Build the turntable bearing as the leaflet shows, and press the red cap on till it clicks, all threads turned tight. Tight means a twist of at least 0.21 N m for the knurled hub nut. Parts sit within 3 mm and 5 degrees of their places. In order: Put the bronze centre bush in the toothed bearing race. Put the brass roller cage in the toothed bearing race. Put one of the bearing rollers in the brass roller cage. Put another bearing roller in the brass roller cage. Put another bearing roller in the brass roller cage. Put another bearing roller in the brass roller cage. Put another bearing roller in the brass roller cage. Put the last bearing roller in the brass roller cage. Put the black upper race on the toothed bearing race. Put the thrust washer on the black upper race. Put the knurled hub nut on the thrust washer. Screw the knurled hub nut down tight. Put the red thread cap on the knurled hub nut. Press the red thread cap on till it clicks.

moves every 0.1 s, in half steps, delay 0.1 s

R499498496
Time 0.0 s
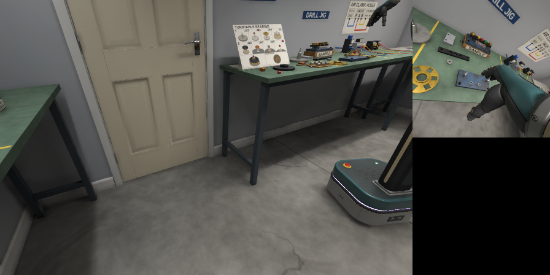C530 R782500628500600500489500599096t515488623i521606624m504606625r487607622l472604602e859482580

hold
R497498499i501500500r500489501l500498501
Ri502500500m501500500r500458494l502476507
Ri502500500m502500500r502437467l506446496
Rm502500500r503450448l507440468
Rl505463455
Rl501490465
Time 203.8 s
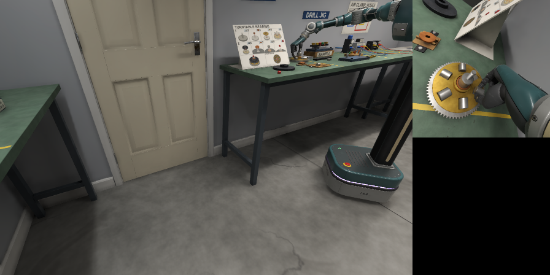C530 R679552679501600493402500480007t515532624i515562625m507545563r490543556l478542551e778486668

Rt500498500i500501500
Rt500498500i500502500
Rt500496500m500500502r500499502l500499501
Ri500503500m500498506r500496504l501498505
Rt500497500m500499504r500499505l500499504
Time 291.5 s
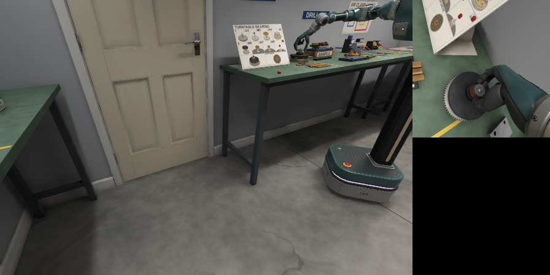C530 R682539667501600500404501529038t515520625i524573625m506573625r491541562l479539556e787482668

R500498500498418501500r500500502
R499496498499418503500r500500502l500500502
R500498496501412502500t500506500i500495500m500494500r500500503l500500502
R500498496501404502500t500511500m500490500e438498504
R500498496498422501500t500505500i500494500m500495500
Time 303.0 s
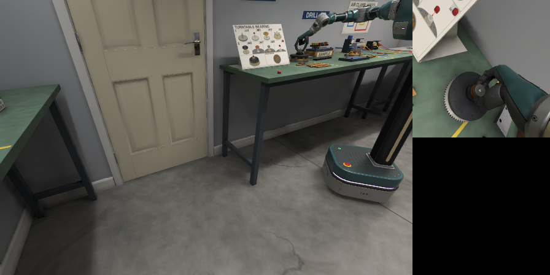C530 R682540667500600500426500568024t515527624i524567626m507567625r490540559l479540553e782484668

R499498498502618499500
R501498497502610499500t501515496r500501499l500501499
R501496497500570500500
R501496497500528500500
Rt503515496r499501499
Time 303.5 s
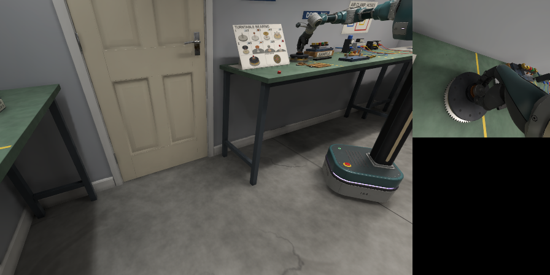C530 R681540667500600500508500600024t513527624i524566626m507567625r490542557l478542551e760486666

hold
Rt502511497i499494498m499495498
R501496497500498500500t500503500i500498500m500498500r501500500
R503496497500488500500t500499500i500501500m500501500e510490503
R504498499500448500500t500499500i500501500m500501500
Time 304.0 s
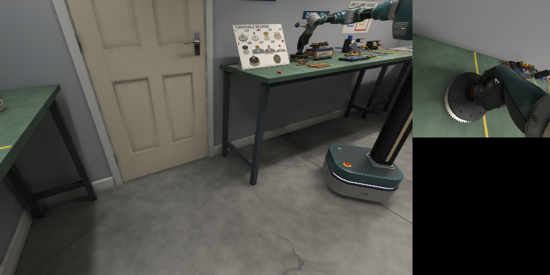C530 R681540667500600500507500600026t514526625i525566626m506567625r490542556l478542551e759486666

R502498499500408500500t500499500i500502500m500502500
R504498499500388500500t499498500i500502500m500503500
R503498497500384500500t500495500i500507500m500505500r499499502l500499501
R501500497500388500500i499505500r499499504l500498504
R499500498500394500500t501498500l500499503
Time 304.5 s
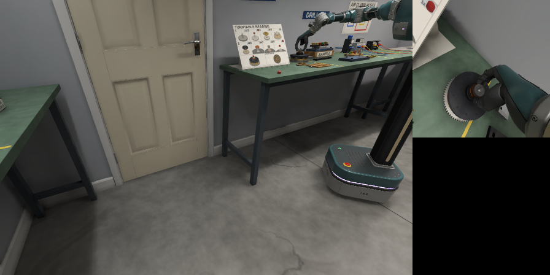C530 R682540667501600500432501574036t514521625i525572626m506572625r490542557l478541552e778484668

R501500497500404500500r500499506l501499505
R501498497499412503500l501499504e528490500
R502498499499416503500r500499505l501499504
R500498500499418503500r500500502
R501500497498418501500r500500501
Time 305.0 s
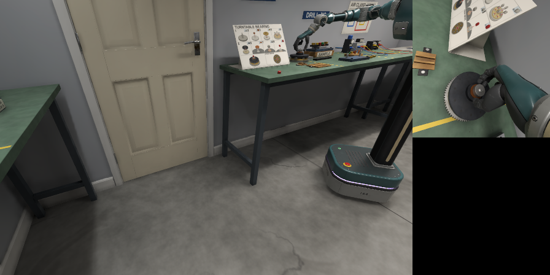C530 R682540667501600500400501502038t515520625i524573626m506573625r490540565l479539559e788482668

R499498496500416500500t500503500i500496500m500497500r500500501l500500501
R500498496500410500500t500506500i500493500m500492500
R500498496500402500500i500493500m500495500
R500496496499422503500t500505500i500493500m500494500
R500498496498460501500t500505500i500498499m500500499
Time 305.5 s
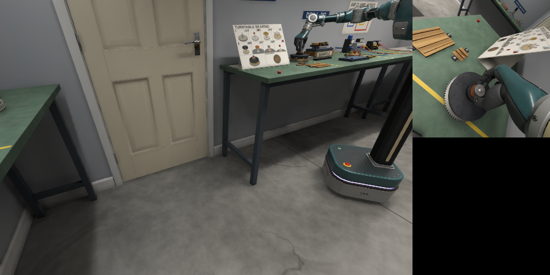C530 R681540668501600500427501432028t515525625i524568626m506568626r490540566l479539560e778485668

Rt500506499i500496499m500498499r500500499
Rt500513496i499493498m500495498r500500497l500500498
R501498497t501519494i498489497m500490497l501500497
R501498497500514500500r500500497
R501498497503536501500t501519495i498488497m499490497r500500497l501501497
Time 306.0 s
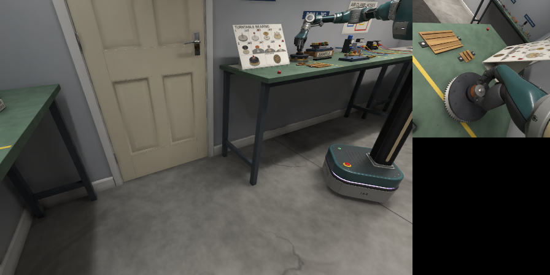C530 R682540668500600500433500426025t515527624i524566626m507566625r490540564l479539557e774486668

R503498497503554501500m499491497r500500497
R502498499500560500500t502519494i499489497r500500497l500500498
R502498499500560500500r500500497l500500498
R502498499500558500500
R502498499501558502500r500501497l500501498
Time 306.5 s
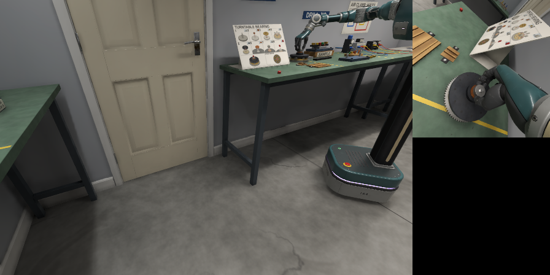C530 R682540667500600500407500464024t514527624i525565626m506566625r490540559l479540554e783484668

R502498499502560499500
R501498497502560499500
R501498497500560500500r500501499l500501499
R502498499500560500500e501494502
R502498499500560500500
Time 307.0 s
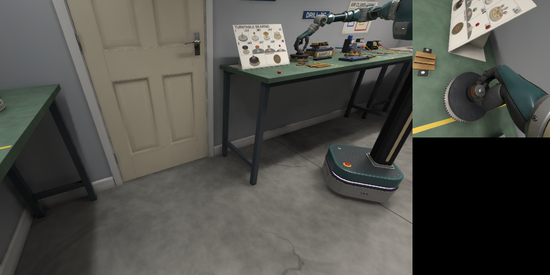C530 R682540667500600500401500514024t514527624i525566626m506566625r490541557l478541552e788483667

R501498497502560499500t503519495r499501499l500501499
R502498499501560502500
R502496499501560502500
R501496497500560500500
R501498497500560500500e458500503
